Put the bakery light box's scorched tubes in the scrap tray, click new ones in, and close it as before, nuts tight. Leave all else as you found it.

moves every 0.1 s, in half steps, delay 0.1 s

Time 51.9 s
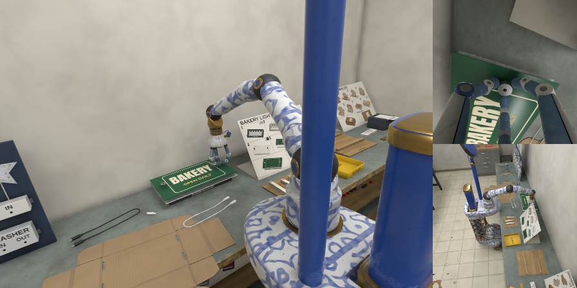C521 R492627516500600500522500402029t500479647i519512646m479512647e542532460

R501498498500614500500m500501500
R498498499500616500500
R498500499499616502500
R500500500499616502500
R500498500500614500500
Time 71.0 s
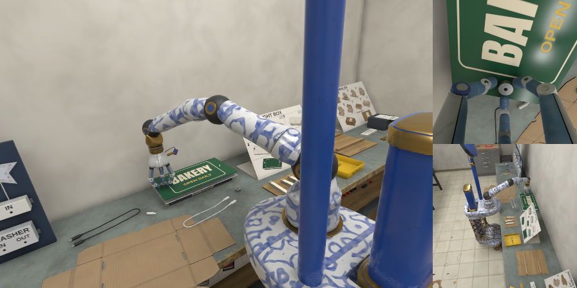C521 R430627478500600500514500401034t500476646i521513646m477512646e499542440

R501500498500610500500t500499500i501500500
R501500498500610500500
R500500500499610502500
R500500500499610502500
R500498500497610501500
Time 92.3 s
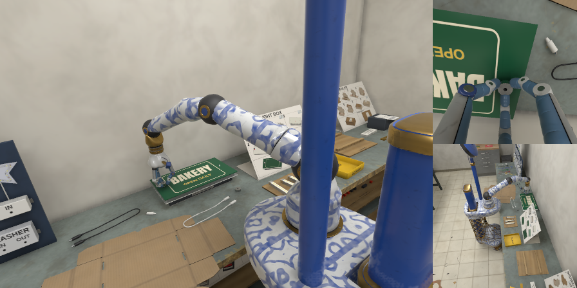C521 R430628477500600499403500477020t500483647i517509646m484509646e495540435

hold
hold
Rt500513494i486491492m512492493
R499498502502506501500t500504498i495497498m504497498
R499498502502514501500t500499500i501500500m499500500
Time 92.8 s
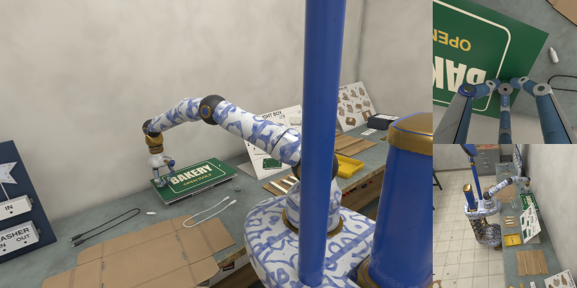C521 R430628477500600499406500466021t500483647i517509646m484510646e495541436

R499498502500526500500t500499500i501501500m499500500
R499498502499558502500t500499500i501501500m498501500
R500500500499590502500t500498500i501501500m498501500
R500500500500604500500t500494499i503503499m495503500
R500500500500606500500t500493499i504504499
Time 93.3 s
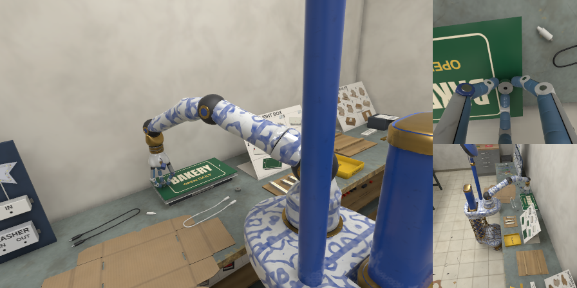C521 R430627478500600499400500509027t500479648i520510647m482511646e495540434

R500500500499606502500t500495500i502502500
R501500498499606502500t500499500
R501500498500608500500m499500500
R500498500500606500500
R500498500500606500500
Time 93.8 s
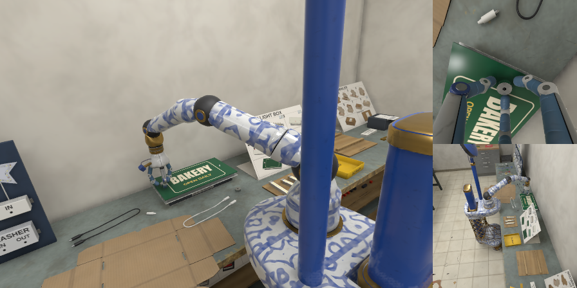C521 R430627477500600500465500594036t500474647i523513647m478513646e492540430

R500500500499606502500
R500500500499606502500
R500500500500606500500
R500500500500606500500
R500500500500606500500
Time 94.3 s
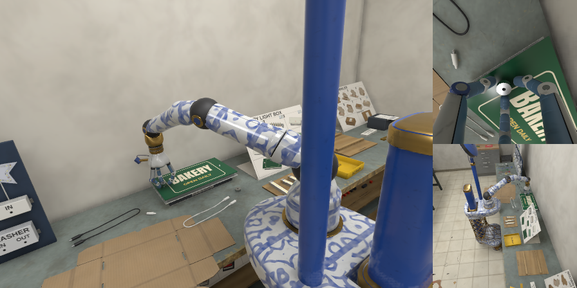C521 R430627478500600500561500579036t500474647i523513647m478513646e489541427

R502498501500606500500
R501500498500606500500
R501500498500606500500
R500500500500598500500e490510485
R500500500500560500500
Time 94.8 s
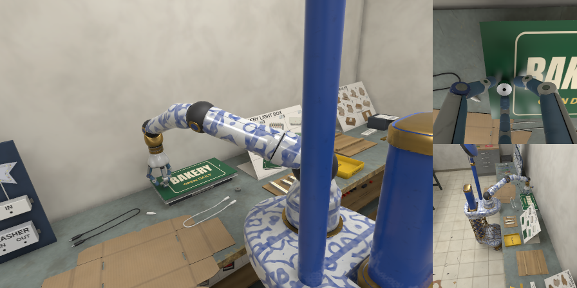C521 R430627478501600500600499500036t500474647i523513647m478513646e487543424

R500500500500522500500
hold
hold
Rt500503500i497499500m502499500
R500500500500498500500t500505500i495498500m504498500
Rt500505500i495497500
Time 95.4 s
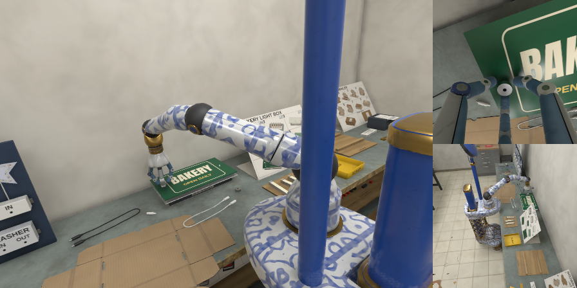C521 R430627478501600500596499473033t500475647i521512647m479513646e486544422

R500500500500498500500t500505500i495497500m504498500
R500500500500494500500t500505500i495497500m504498500
R500498500502490501500t500505500i495497500m504497500
R500498500502476501500t500503499i496497498m503498499
R501500498500456500500t500508495i489493493m511494494
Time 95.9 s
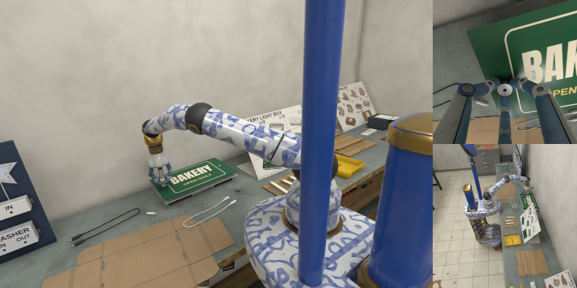C521 R429627478500600501598500480023t500481647i516510648m482510647e486543422

R500500500500428500500t500514493i483489489m518490490
R500498500500402500500t500515492i482489488m519490489
R502498501500390500500i482489489
R502498501501388498500m518491490
R502496501501388498500t500514493i483489490
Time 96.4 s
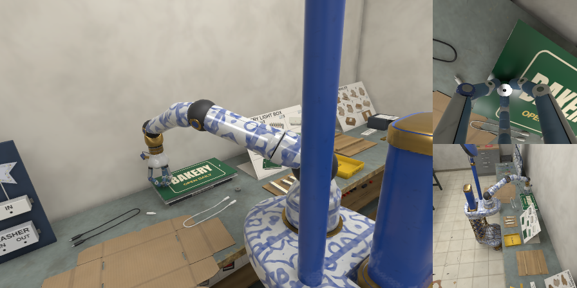C521 R429628478500600500581500558020t500482646i515509646m483509646e488542425

R502494501500388500500
R502492501500390500500
R502492501500390500500
R501492503500388500500
R501492503500388500500
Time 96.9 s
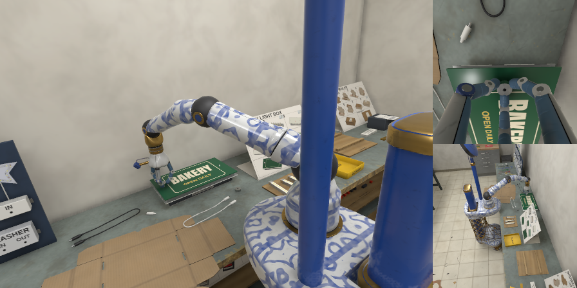C521 R429627477500600500499500600020t500482646i515509646m483509646e491540428

R503492504502390501500
R503492504502390501500
R501492503501388498500
R501492503501388498500
R501496503501388498500
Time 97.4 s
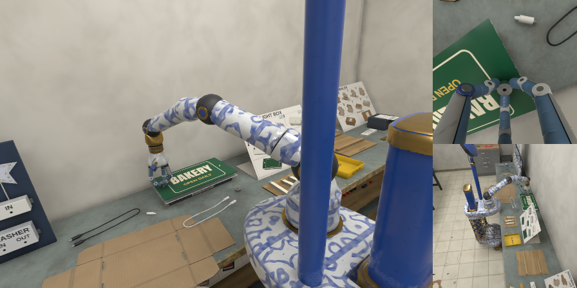C521 R430627477500600500408500538020t500482646i516508646m484510646e494540433

R500500500500390500500
R500500500500388500500
R502500501501396498500
R500498500501436498500
R501494498500478500500
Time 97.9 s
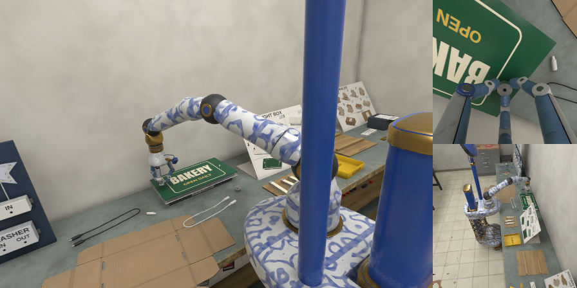C521 R430626478500600500417500444020t500482646i516508646m484510646e496541437

R501490498
R500490500
R500490500
R502488501
hold
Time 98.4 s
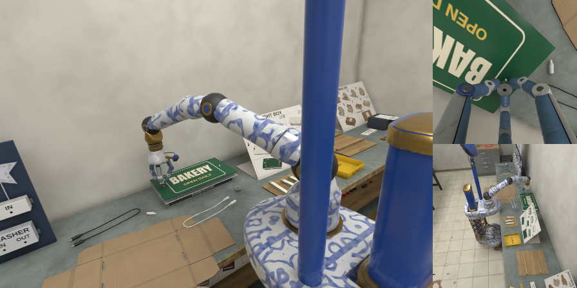C521 R430624478500600499420500440020t500482646i516508646m484510646e497540437

hold
hold
R497484480500508500500
R496468457500516500500
R495470427500520500500
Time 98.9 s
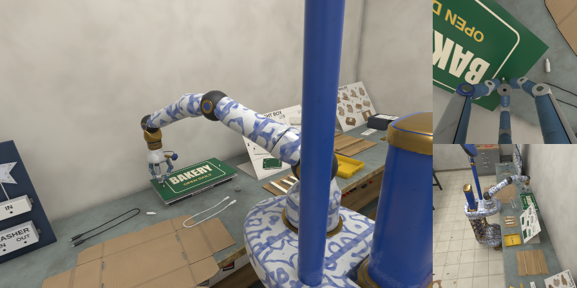C521 R429621475500600500417500444020t500482646i516508646m484510646e497538436

R494484404500522500500e500440444
R493496385500522500500
R493504376498522499500i481491489
R496512376498522499500
R496518376500522500500
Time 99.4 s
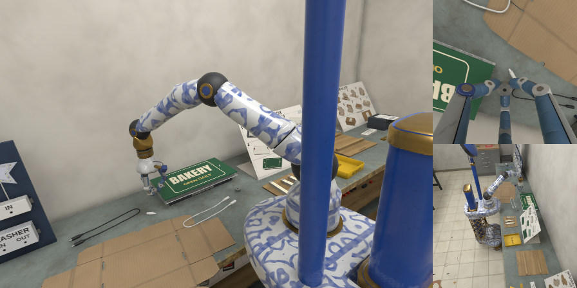C521 R428619446500600500407500462020t500482646i515508646m484510646e497523421

R494522375500522500500
R493526376498522499500
R494532379497522501500
R495538382497522501500
R496542392498522499500
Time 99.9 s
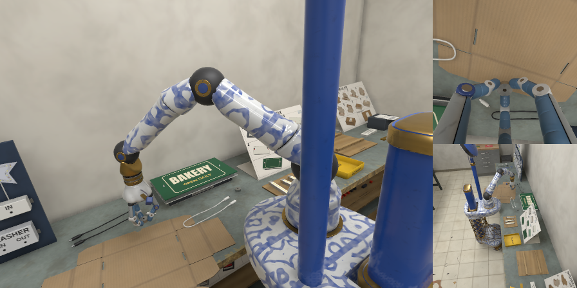C521 R426627412500600500401500483020t500482646i515509646m484510646e494518404

R495546407500522500500
R495546432500522500500
R497542455499520502500
R498536478499512502500
R500530491500506500500
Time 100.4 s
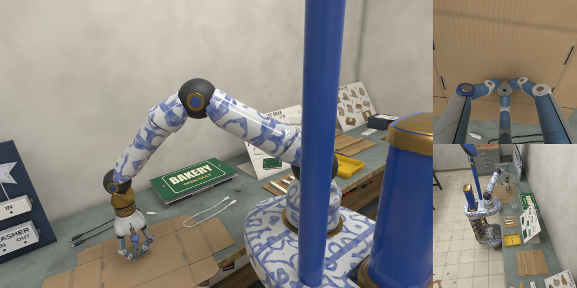C521 R425638393500600501400500502020t500482646i515509646m484510646e488523392

R501516498
R500504500
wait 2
Rt500507497i491495496m509495496
Rt500501500i499500500m501500500
Rt500499500i501500500m499500500
Rt500499500i501501500m499501500
Rt500498500i502501500m499501500
R500500500t500497500m498501500
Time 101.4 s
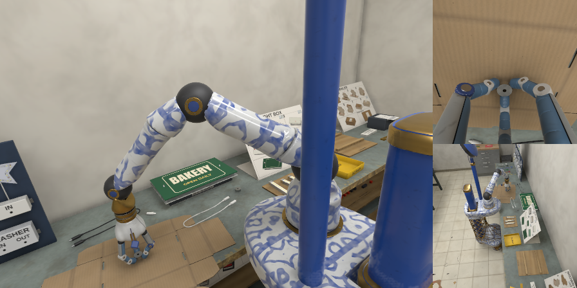C521 R425642392500600501400500505024t500480646i516509646m481511646e487525391

R500484500t500492500i508504500m494503500
R500468500t500491500i509505500m495503500
R502460501t500496500i505503500m497502500
R502462501
R500476500
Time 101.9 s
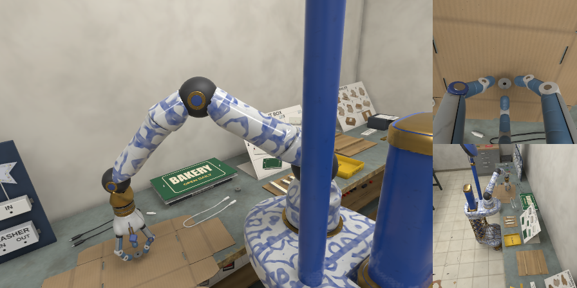C521 R425637392500600501400500504039t500472646i524514646m476513646e489522391

R500492500
hold
hold
B499501500
B497503500
B494506500
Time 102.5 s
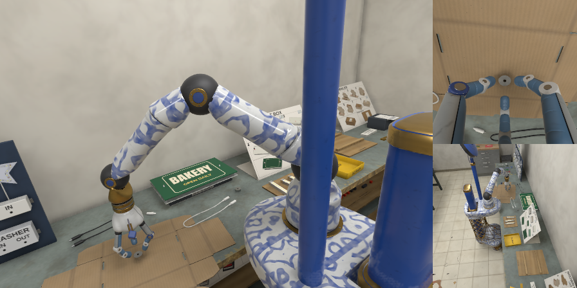C521 R425634392500600501400500504039t500473646i524514646m476514646e490521391

B490510500
B487513500
B484515500
B481518500
B478520499
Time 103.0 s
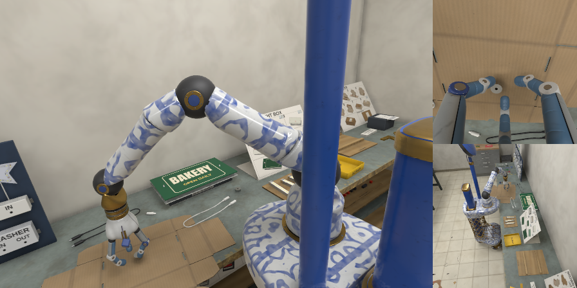C521 R423634384500600501400500504039t500473646i524514646m476514646e488521383

B476523499
B474525500
B472526500
B471527500
B470528500
